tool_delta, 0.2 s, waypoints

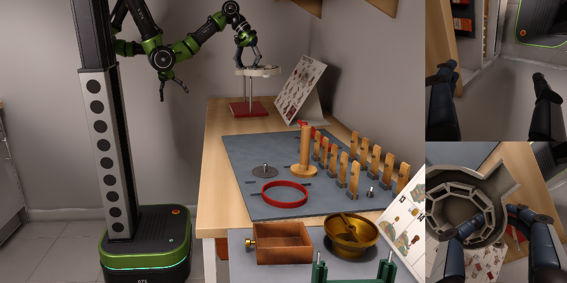R 142 195 1378, 3 100 -3, -85 4 52, 30, tips 0 -24 145, 12 23 146, -12 23 146. L -228 379 1739, 30 95 1, -95 30 -1, 126, tips 0 75 145, 12 -74 147, -12 -74 147. Base. Camera 1339, -1 36 93, 100 4 0

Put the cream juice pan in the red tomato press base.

R432541478496498499486t500531486i500477491m500476491 L500501499501500500500i500500500m500500500
